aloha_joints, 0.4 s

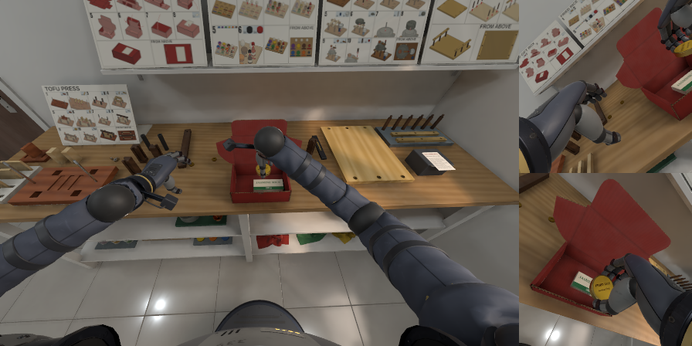R joints 52 10 -52 99 17 -102 55, 567 -12 1015, 0 -1 -100, 100 -4 0, 49, tips 15 11 125, 22 75 126, 4 75 125, -13 68 121, -28 70 109. L joints 12 66 -24 137 17 -54 55, 498 245 1048, 46 -8 -88, -87 16 -47, 81, tips 15 1 124, 21 -95 125, 4 -94 125, -12 -95 122, -27 -96 107. Torso joints 761. Base. Head 0 48. Camera 129 1 1471, 67 0 -74, 0 -100 0
[0.210, 1.153, -0.421, 2.386, 0.300, -0.938, 0.956, 0.84, 0.015, 0.001, 0.124, 0.021, -0.095, 0.125, 0.004, -0.094, 0.125, -0.012, -0.095, 0.122, -0.027, -0.096, 0.107, 0.905, 0.177, -0.909, 1.735, 0.304, -1.776, 0.963, 0.51, 0.015, 0.011, 0.125, 0.022, 0.075, 0.126, 0.004, 0.075, 0.125, -0.013, 0.068, 0.121, -0.028, 0.070, 0.109, 0.761, 0.000, 0.000, 0.000, 0.002, 0.836]

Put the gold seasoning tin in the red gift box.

[0.209, 1.149, -0.424, 2.384, 0.295, -0.937, 0.955, 0.84, 0.015, 0.002, 0.124, 0.021, -0.095, 0.125, 0.004, -0.095, 0.125, -0.012, -0.094, 0.122, -0.027, -0.095, 0.107, 0.966, 0.030, -1.045, 1.423, 0.307, -1.546, 0.986, 0.36, 0.016, 0.034, 0.122, 0.021, 0.061, 0.123, 0.004, 0.067, 0.123, -0.013, 0.068, 0.121, -0.028, 0.070, 0.109, 0.762, 0.000, 0.000, 0.000, 0.004, 0.836]
